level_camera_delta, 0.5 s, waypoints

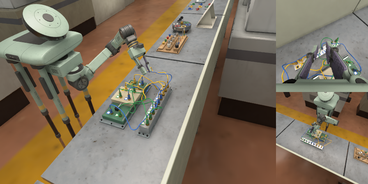R -6 581 904, 39 74 -55, -82 1 -57, 24. Base. Camera 893, -6 63 77, 100 9 0

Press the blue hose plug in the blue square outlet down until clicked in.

done
